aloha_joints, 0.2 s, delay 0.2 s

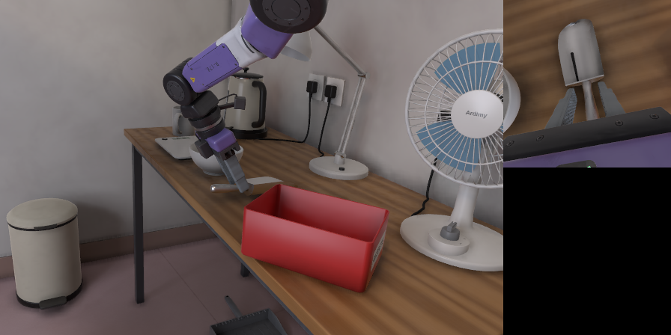R joints -46 56 -117 83 -154 73 114, 372 521 36, 36 32 -87, 67 -74 0, 40. Torso joints 564. Camera 595 -349 370, -21 93 -31, 97 24 7
[-0.795, 0.978, -2.047, 1.449, -2.690, 1.278, 1.993, 0.36, 0.564]

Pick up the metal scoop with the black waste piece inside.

[-0.799, 0.971, -2.047, 1.426, -2.695, 1.261, 1.989, 0.36, 0.564]
